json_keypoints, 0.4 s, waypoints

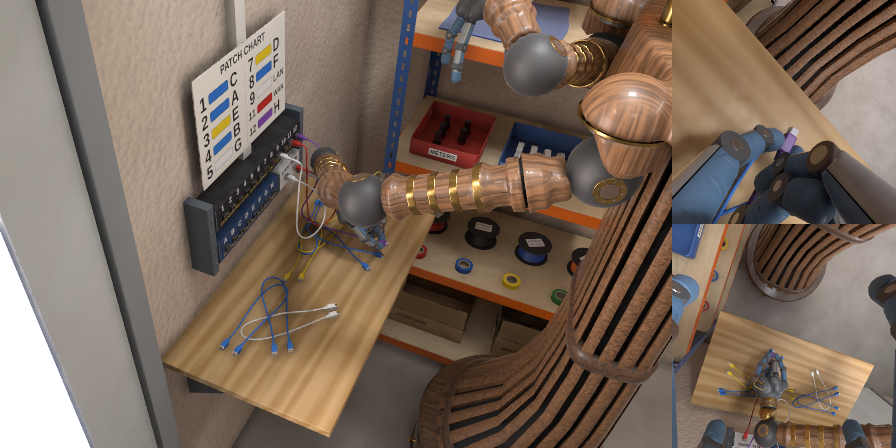R 356 -166 592, -19 15 -97, 43 90 5, 195, tips 0 -110 179, 109 0 179, 0 109 179, -109 0 179. L 522 -45 66, -61 -1 -79, -79 0 61, 0, tips 0 -21 149, 12 -1 181, 0 24 105, -14 0 181. Base. Camera 266 1226 1254, 22 -72 -66, -94 -34 5
{"right": {"points": [378.9, -183.6, 708.5, 308.8, -262.7, 586.7, 402.3, -68.9, 597.6], "thumb": [0.0, -109.7, 178.9], "index": [109.4, 0.0, 179.0], "middle": [0.0, 109.5, 179.0], "ring": [-109.4, 0.0, 179.0]}, "left": {"points": [596.0, -43.9, 161.3, 514.6, -44.9, 72.6, 530.4, -44.8, 60.3], "thumb": [0.0, -21.1, 148.8], "index": [11.9, -1.4, 180.8], "middle": [0.0, 23.8, 104.8], "ring": [-14.3, -0.4, 181.4]}, "base": [0.0, 0.0, 0.000]}

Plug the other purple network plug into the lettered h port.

{"right": {"points": [378.8, -183.6, 708.5, 308.6, -262.7, 586.7, 402.2, -68.9, 597.6], "thumb": [0.0, -109.6, 178.9], "middle": [0.0, 109.4, 179.0]}, "left": {"points": [573.4, -42.0, 175.9, 491.9, -43.0, 87.2, 507.7, -42.8, 75.0], "thumb": [0.0, -26.1, 143.0], "index": [-3.0, -3.4, 172.8], "middle": [0.0, 25.4, 111.3], "ring": [2.7, 1.4, 172.3]}}
